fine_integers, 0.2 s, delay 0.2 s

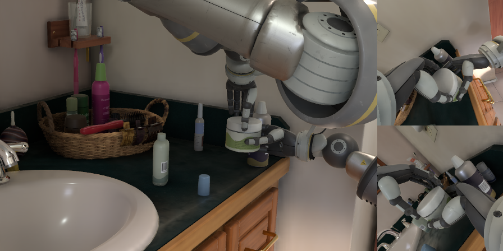R 520 37 955, 27 96 -2, 96 -27 0, 64, tips 13 1 104, 17 78 105, 3 78 106, -11 78 102, -23 75 92. L 517 34 988, 0 1 -100, -77 64 1, 65, tips 12 -3 104, 17 -80 105, 4 -80 105, -11 -76 102, -23 -75 91. Camera -510 802 1318, 82 -50 -26, -51 -86 4
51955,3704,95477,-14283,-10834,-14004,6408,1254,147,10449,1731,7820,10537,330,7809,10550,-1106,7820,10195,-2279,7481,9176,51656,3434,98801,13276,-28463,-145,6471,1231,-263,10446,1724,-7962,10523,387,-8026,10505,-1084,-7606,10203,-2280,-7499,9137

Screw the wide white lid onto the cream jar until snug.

51996,3684,95630,-14145,-10941,-13857,4916,1536,3951,9845,1671,5795,10447,332,6756,10422,-997,7209,10224,-2275,7483,9194,51626,3686,98723,6969,-30597,-139,5000,1349,-4069,9754,1586,-5620,10497,509,-6793,10477,-990,-7060,10208,-2297,-7573,9148
